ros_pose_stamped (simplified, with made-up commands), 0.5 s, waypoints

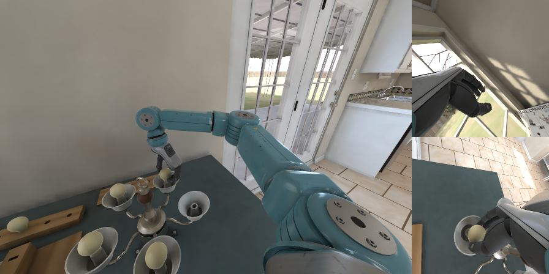R 526 -323 195, 41 10 -91, -88 -21 -42, 36, tips 15 21 124, 22 72 126, 4 72 125. L 535 472 699, 57 0 -82, -82 0 -57, 30, tips 16 -24 124, 21 -69 125, 4 -69 125. Base. Head -54 25. Camera 162 -75 539, 53 -74 -42, -81 -58 0
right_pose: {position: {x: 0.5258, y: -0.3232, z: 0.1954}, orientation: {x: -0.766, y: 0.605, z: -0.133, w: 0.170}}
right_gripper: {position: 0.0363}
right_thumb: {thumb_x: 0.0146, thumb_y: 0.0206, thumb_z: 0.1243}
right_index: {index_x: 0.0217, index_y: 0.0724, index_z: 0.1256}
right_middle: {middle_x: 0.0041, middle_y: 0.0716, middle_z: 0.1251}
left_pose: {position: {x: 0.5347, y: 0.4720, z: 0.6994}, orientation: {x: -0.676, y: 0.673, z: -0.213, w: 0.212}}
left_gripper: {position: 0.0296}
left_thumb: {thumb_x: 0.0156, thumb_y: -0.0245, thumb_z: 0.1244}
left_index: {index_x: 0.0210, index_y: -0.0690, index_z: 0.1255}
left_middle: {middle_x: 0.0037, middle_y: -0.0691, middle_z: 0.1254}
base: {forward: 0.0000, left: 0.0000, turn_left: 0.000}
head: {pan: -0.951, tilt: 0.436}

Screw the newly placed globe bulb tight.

right_pose: {position: {x: 0.5261, y: -0.3212, z: 0.1951}, orientation: {x: -0.337, y: 0.916, z: -0.204, w: 0.075}}
right_gripper: {position: 0.0213}
right_thumb: {thumb_x: 0.0167, thumb_y: 0.0380, thumb_z: 0.1201}
right_index: {index_x: 0.0206, index_y: 0.0603, index_z: 0.1225}
right_middle: {middle_x: 0.0041, middle_y: 0.0657, middle_z: 0.1241}
left_pose: {position: {x: 0.5344, y: 0.4723, z: 0.6994}, orientation: {x: -0.676, y: 0.673, z: -0.213, w: 0.212}}
left_thumb: {thumb_x: 0.0156, thumb_y: -0.0246, thumb_z: 0.1244}
left_middle: {middle_x: 0.0038, middle_y: -0.0692, middle_z: 0.1253}
base: {forward: 0.0000, left: 0.0002, turn_left: 0.000}
